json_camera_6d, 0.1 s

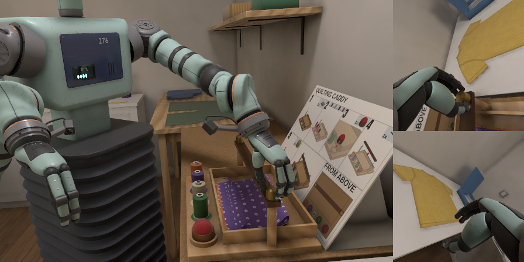R -191 120 445, 23 97 8, 60 -8 -80, 45, tips 13 10 105, 18 68 105, 3 68 105. L 143 114 585, 7 96 28, -61 -18 77, 21, tips 12 -22 104, 18 -56 106, 3 -56 105. Base. Camera 424, -7 -96 -29
{"right": {"position": [-0.191, 0.120, 0.445], "rotation": [0.768, -0.229, 0.598, 0.598, -0.076, -0.798], "gripper": 0.045, "thumb": [0.013, 0.010, 0.105], "index": [0.018, 0.068, 0.105], "middle": [0.003, 0.068, 0.105]}, "left": {"position": [0.143, 0.114, 0.585], "rotation": [-0.789, 0.228, -0.571, -0.610, -0.180, 0.772], "gripper": 0.021, "thumb": [0.012, -0.022, 0.104], "index": [0.018, -0.056, 0.106], "middle": [0.003, -0.056, 0.105]}, "base": [0.000, 0.000, 0.000]}

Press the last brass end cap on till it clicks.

{"right": {"position": [-0.191, 0.120, 0.445], "rotation": [0.768, -0.228, 0.598, 0.598, -0.076, -0.798], "gripper": 0.045, "thumb": [0.013, 0.010, 0.105], "index": [0.018, 0.068, 0.105], "middle": [0.003, 0.068, 0.105]}, "left": {"position": [0.143, 0.114, 0.585], "rotation": [-0.789, 0.228, -0.571, -0.610, -0.180, 0.771], "gripper": 0.028, "thumb": [0.012, -0.019, 0.104], "index": [0.018, -0.059, 0.106], "middle": [0.003, -0.059, 0.105]}, "base": [0.000, 0.000, 0.000]}
